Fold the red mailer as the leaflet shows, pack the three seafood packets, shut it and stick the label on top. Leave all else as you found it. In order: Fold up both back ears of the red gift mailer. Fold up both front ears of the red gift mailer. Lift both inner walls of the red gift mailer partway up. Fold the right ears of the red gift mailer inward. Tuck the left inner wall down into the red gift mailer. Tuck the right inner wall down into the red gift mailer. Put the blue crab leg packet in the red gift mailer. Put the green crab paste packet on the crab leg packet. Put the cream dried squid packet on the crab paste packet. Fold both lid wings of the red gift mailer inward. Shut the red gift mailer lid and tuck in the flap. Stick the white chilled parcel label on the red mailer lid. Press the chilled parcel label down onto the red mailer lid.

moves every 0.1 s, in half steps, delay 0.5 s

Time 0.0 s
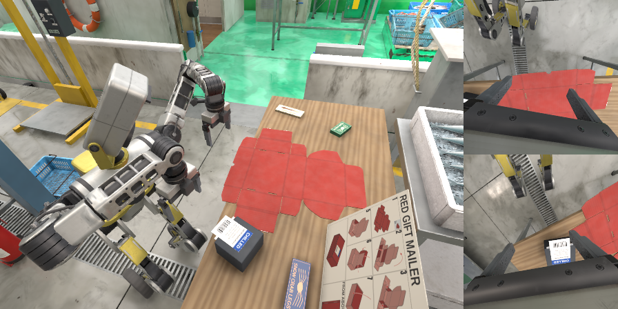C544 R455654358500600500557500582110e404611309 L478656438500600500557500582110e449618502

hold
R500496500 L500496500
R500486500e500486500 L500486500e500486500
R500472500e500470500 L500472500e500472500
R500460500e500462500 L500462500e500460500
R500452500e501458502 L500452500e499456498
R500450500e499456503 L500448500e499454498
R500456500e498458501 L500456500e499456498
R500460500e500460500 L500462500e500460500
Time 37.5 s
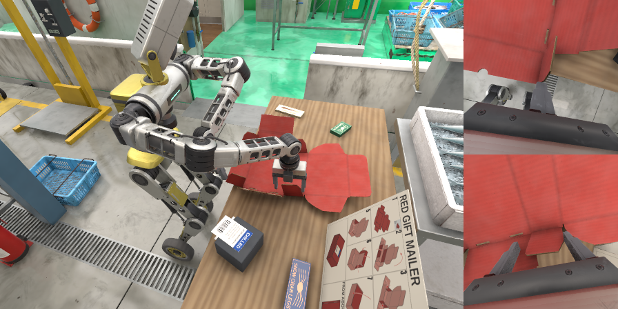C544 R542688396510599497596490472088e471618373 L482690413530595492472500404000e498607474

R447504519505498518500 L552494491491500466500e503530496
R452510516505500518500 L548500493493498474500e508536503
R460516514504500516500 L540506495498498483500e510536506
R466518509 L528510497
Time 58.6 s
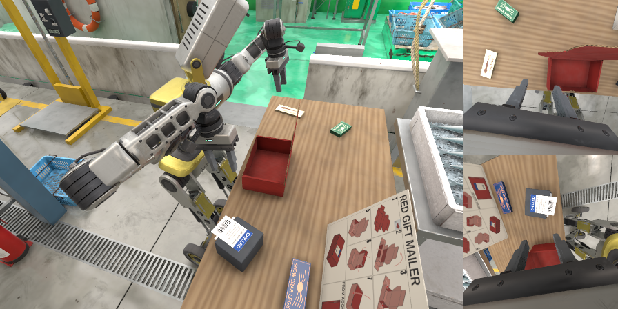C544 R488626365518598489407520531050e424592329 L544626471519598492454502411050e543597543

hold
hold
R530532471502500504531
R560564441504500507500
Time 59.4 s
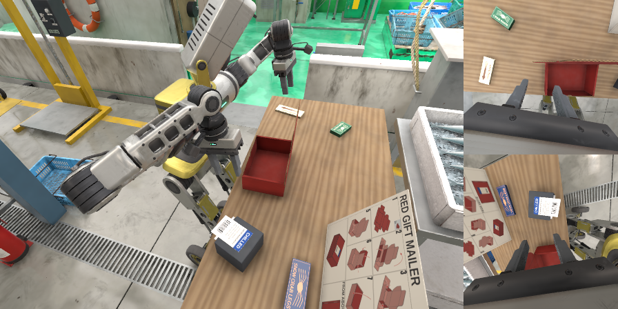C544 R490626363518598488408521533050e425592327 L547626468519598492452502412050e548597539

R571574429504500507500e556506495
R571574429503500505500e566510497
R572574430505500504500
R570574431506500506500
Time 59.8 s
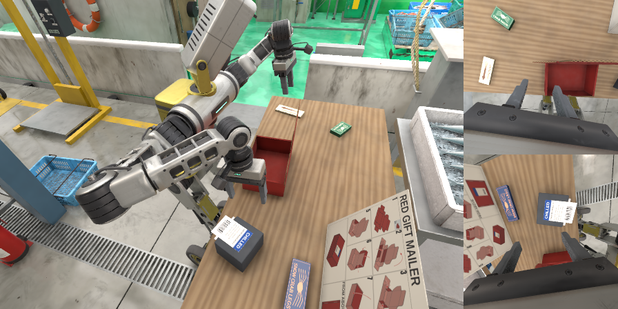C544 R504641349512599492407514534081e432597324 L547626468519598492452502412050e548597539

R568572432504500507500
R563564440503500505500
R541540462
R518518483500500500500
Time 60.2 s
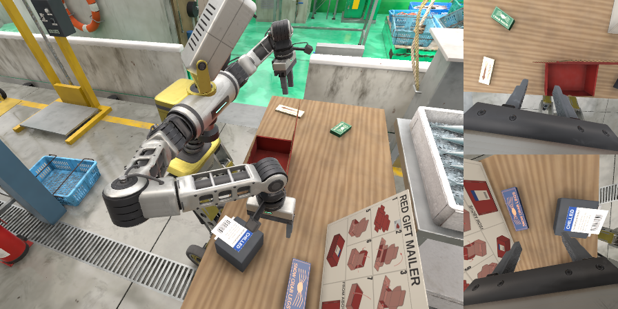C544 R519658333506600496406507534081e445598323 L547626468519598492452502412050e548597539

hold
hold
hold
R501546488
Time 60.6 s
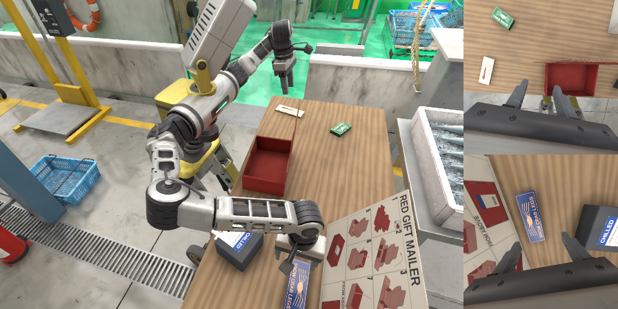C544 R533673319500600500406500534081e463604324 L548626468519598492452502412050e548597539

R500594479500502500500
R501616481
R500606487
R499568494e514530504
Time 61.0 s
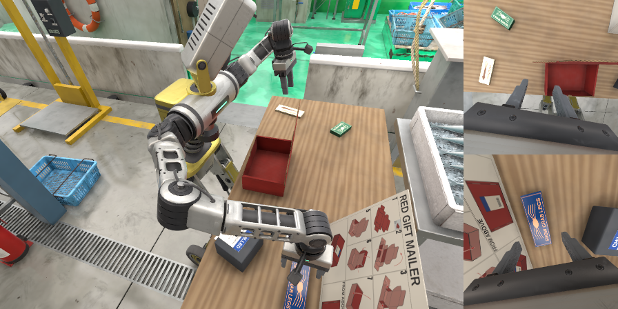C544 R536675317500600500406500534081e466605325 L548626468519598492452502412050e548597539

R499528498e508508503
R500506500
hold
hold
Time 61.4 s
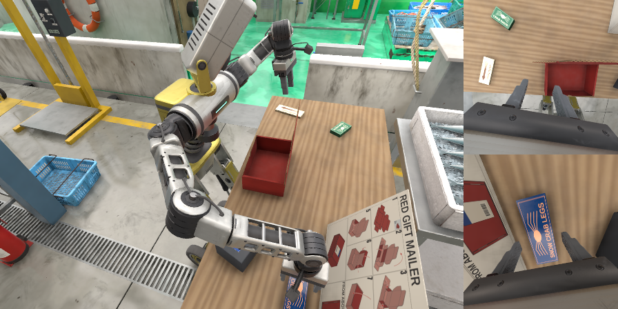C544 R536695313499600500406499535081e469613324 L548626468519598492452502412050e548597539

hold
R500500500
hold
R500500500500500500497
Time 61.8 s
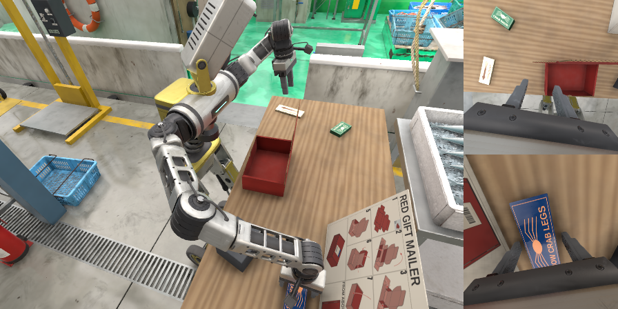C544 R536702313500600500406500535081e471617325 L547626468519598492452502412050e548597539

hold
R500500500500500500497
hold
R500500500500500500497
hold
R500500500500500500497
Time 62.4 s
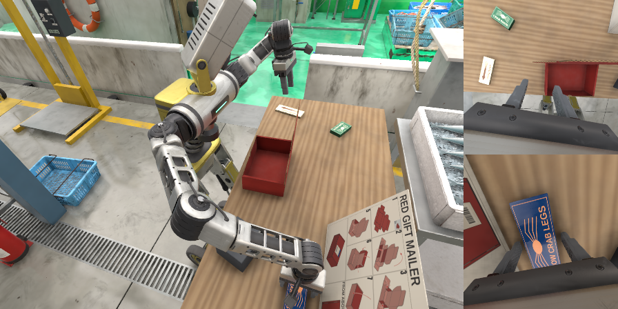C544 R536702313500600500406500535078e471617325 L547626468519598492452502412050e548597539

hold
R500500500500500500497
hold
R500500500500500500497
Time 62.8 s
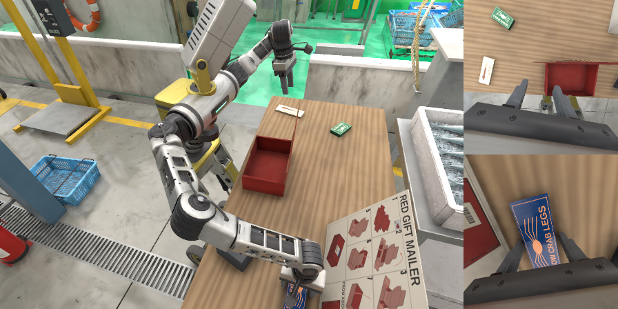C544 R536702313500600500406500535072e471617325 L547626468519598492452502412050e548597539

hold
R500500500500500500497
hold
R500500500500500500497
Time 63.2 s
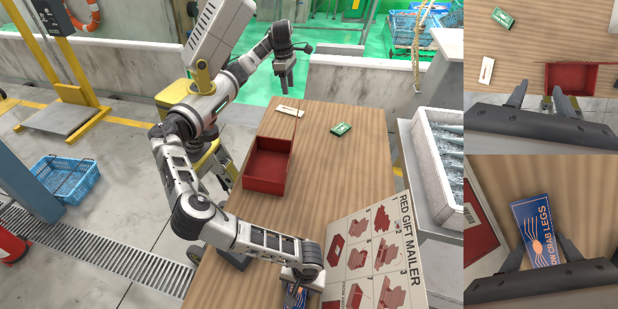C544 R536702313500600500406500535066e471617325 L547626468519598492452502412050e548597539

hold
R500500500500500500497
hold
hold
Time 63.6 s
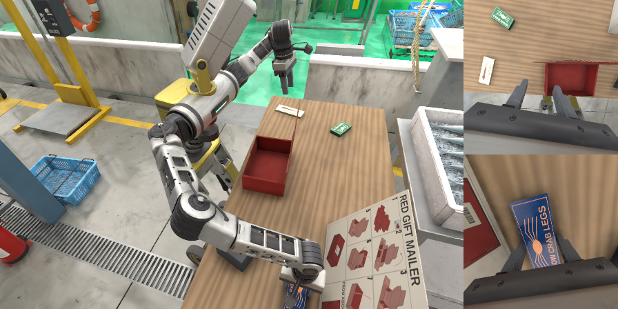C544 R536702313500600500406500535060e471617325 L547626468519598492452502412050e548597539

hold
R500470500
R500418500
R495386512499490498500
R481390533500472500500
R466422552501454502500
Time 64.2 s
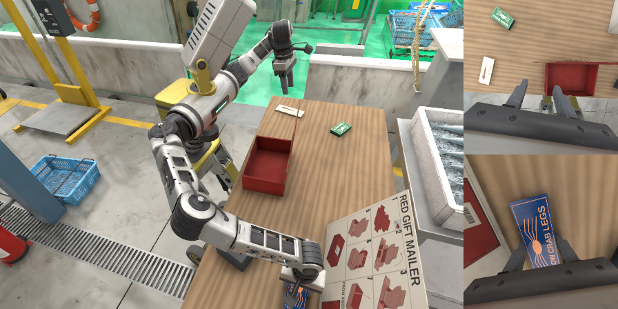C544 R536702313500600500406500535056e471617325 L547626468519598492452502412050e548597539

R457462568501438502500
R450488576500430500500e453484493
R449496579500428500500
R450496581501428502500
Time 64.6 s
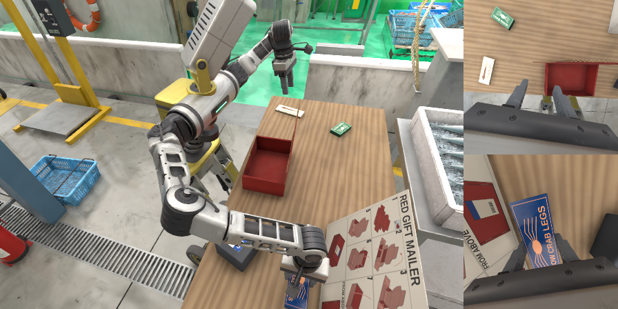C544 R535684315501600500404501529056e467610324 L548626468519598492452502412050e548597539

R452496580503428501500
R451498578503428501500
R451498578500430500500
R454496581500430500500
